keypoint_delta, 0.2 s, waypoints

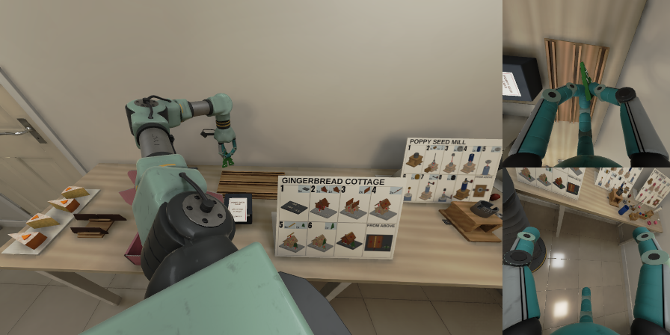R 376 191 -338, 29 65 70, 92 0 -39, 142, tips 0 -82 147, 71 41 147, -71 41 147. L -117 473 655, 0 100 0, -58 0 82, 2, tips 0 12 146, 6 -4 144, -5 -6 143. Base. Head 62 40. Camera 1444, 0 64 76, 100 0 0

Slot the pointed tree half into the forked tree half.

R499500500501501500501500500 L461495492490499501511499494t499478486i486519486m518514484 B500500500
